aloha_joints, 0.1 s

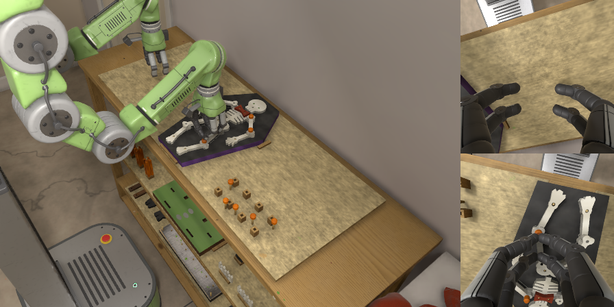R joints -2 -5 30 91 111 158 11, 463 -187 75, 0 0 -100, -21 98 0, 0, tips 18 -4 146, 18 9 146, -18 6 147, -18 -5 147. L joints -9 -8 46 77 113 156 15, 480 138 101, 0 0 -100, 29 96 0, 50, tips 19 33 132, 18 -33 132, -18 -33 132, -18 33 132. Torso joints 792. Base. Camera -20 -911 893, 42 55 -72, 80 -60 2
[-0.150, -0.136, 0.810, 1.352, 1.968, 2.722, 0.260, 0.39, 0.019, 0.033, 0.132, 0.018, -0.033, 0.132, -0.018, -0.033, 0.132, -0.018, 0.033, 0.132, -0.031, -0.079, 0.523, 1.591, 1.932, 2.764, 0.185, 0.00, 0.018, -0.004, 0.146, 0.018, 0.009, 0.146, -0.018, 0.006, 0.147, -0.018, -0.005, 0.147, 0.792, 0.000, 0.000, 0.000]

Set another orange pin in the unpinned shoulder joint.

[-0.151, -0.139, 0.811, 1.354, 1.967, 2.722, 0.260, 0.39, 0.019, 0.033, 0.133, 0.018, -0.033, 0.132, -0.018, -0.033, 0.132, -0.018, 0.033, 0.132, 0.034, -0.114, 0.597, 1.564, 1.899, 2.802, 0.091, 0.00, 0.018, 0.002, 0.144, 0.018, 0.000, 0.142, -0.018, -0.006, 0.141, -0.018, 0.007, 0.141, 0.792, 0.000, 0.000, 0.000]
